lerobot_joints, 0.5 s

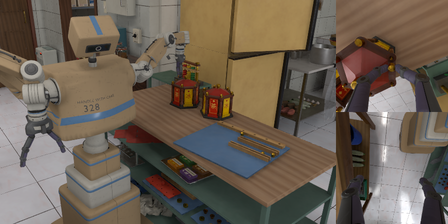R joints -5 139 19 129 -58 38 63, 289 -372 190, 0 0 -100, 0 100 0, 126, tips 0 -74 146, 0 74 147. L joints 38 126 -112 42 -53 71 -6, -163 755 175, 0 0 -100, -86 51 0, 12, tips 0 14 145, 0 -14 146. Torso joints 375. Base. Camera 1343 -754 790, -67 63 -38, 68 73 1
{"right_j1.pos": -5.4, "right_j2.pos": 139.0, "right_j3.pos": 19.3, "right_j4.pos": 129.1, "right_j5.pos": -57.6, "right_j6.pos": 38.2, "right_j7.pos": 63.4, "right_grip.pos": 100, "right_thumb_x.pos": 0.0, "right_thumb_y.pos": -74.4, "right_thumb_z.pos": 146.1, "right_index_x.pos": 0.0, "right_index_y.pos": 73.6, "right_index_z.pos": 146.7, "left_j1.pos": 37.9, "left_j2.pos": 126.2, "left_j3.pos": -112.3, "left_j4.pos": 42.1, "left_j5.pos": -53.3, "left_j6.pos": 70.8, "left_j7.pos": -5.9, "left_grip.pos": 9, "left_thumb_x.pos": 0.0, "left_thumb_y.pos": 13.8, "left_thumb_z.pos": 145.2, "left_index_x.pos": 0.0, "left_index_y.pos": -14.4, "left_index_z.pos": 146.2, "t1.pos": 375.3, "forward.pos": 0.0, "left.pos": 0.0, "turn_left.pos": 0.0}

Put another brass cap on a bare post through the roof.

{"right_j1.pos": -5.4, "right_j2.pos": 139.0, "right_j3.pos": 19.2, "right_j4.pos": 129.1, "right_j5.pos": -57.6, "right_j6.pos": 38.2, "right_j7.pos": 63.4, "right_grip.pos": 100, "right_thumb_x.pos": 0.0, "right_thumb_y.pos": -74.4, "right_thumb_z.pos": 146.1, "right_index_x.pos": 0.0, "right_index_y.pos": 73.6, "right_index_z.pos": 146.8, "left_j1.pos": 38.8, "left_j2.pos": 128.9, "left_j3.pos": -110.2, "left_j4.pos": 45.9, "left_j5.pos": -55.5, "left_j6.pos": 67.5, "left_j7.pos": -7.4, "left_grip.pos": 0, "left_thumb_x.pos": 0.0, "left_thumb_y.pos": 6.1, "left_thumb_z.pos": 142.3, "left_index_x.pos": 0.0, "left_index_y.pos": -2.9, "left_index_z.pos": 141.8, "t1.pos": 375.3, "forward.pos": -0.1, "left.pos": 0.0, "turn_left.pos": 0.0}
